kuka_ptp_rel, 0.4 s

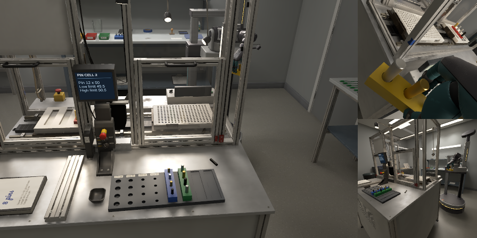R joints -6 101 10 -33 -83 65, 602 -34 1088, 2 1 -100, 51 -86 0, 28, tips 16 26 122, 22 69 123, 4 70 123, -12 70 119, -27 65 108. Torso joints 697. Base. Camera 2323 -690 1718, -86 14 -49, 15 99 2

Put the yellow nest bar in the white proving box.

PTP_REL {A1 -0.06, A2 0.01, A3 -0.1, A4 -0.04, A5 -0.03, A6 0.04}
GRIP(13.4)
SET_base({forward -16.7, left -108.0, turn_left 2.60})
